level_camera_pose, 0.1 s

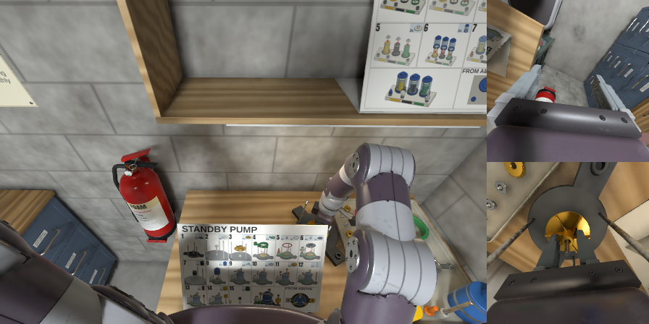R 289 742 419, 0 100 1, -49 0 -87, 33. L -384 589 118, 1 100 0, -96 1 -28, 94. Base. Camera 805, 0 69 72, 100 0 0
R572686355500600501451500413033 L404647280501600500404501472094 B500500500

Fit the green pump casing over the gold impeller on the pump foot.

R573679354500600501452500412033 L404647279501600500404501472094
